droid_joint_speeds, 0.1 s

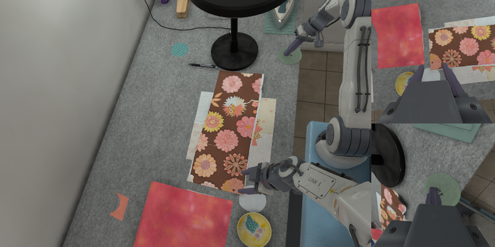R joints 84 54 86 36 52 -36, 440 -657 18, 45 12 -88, -85 -24 -47, 0. L joints -55 7 141 -60 26 107, 544 -31 143, 48 -2 -88, -3 -100 0, 49. Torso joints 783. Camera 544 154 984, 24 -38 -89, -96 -23 -17

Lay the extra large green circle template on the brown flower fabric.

[0.09, -0.23, 0.54, 0.14, -0.22, -0.31, 1.00, 0.00, 0.00, 0.00, 0.00, 0.00, -0.01, 0.39, 0.000]
